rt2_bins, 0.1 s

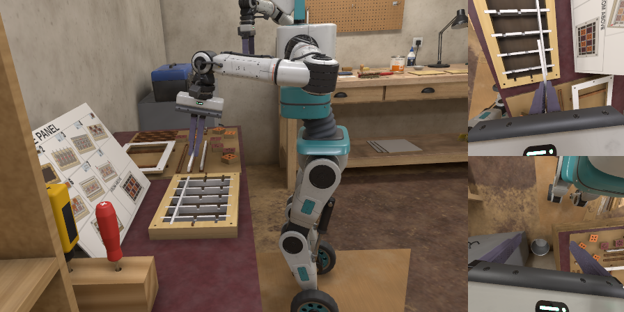R 310 -208 281, 0 0 -100, 0 100 0, 128. L 339 528 106, 21 3 -98, 95 22 22, 5. Base. Camera -19 1447 450, 23 -91 -35, -97 -23 -5

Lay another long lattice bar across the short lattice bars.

0 128 128 128 128 128 128 0 120 145 128 129 122 127 254 128 128 128
